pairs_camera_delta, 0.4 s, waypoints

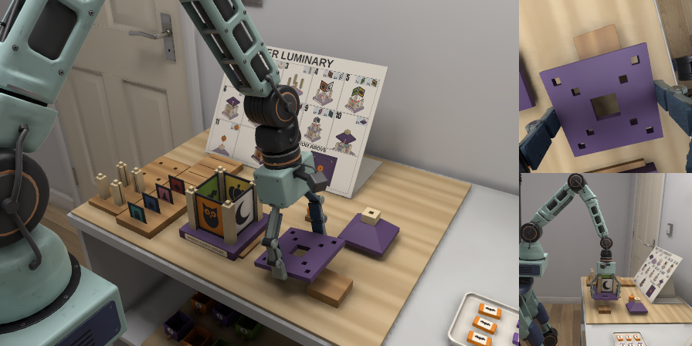R 74 143 882, 20 89 41, -60 44 -67, 119. Base. Camera 1447, -3 -85 -53

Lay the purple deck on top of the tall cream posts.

position x=-35 y=-83 z=-14 rotation rx=+2.3 ry=-3.1 rz=+3.1 grip=-13 | base forward=+0 left=+0 turn_left=+0.0
